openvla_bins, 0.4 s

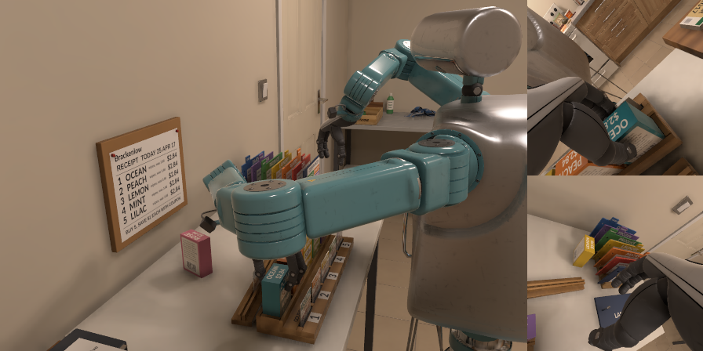R 187 -50 1199, 3 95 30, -41 -27 87, 68, tips 15 5 124, 21 88 125, 4 88 125. L 29 209 861, 5 94 34, -94 -8 34, 36, tips 15 -18 125, 21 -69 126, 4 -69 126. Base. Camera 1406, -3 -95 -30

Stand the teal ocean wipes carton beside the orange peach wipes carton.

128 128 128 128 128 128 182 128 128 128 128 128 128 128 128 128 128 119 125 128 128 128 148 128 133 128 128 119 128 128 119 127 128 128 128
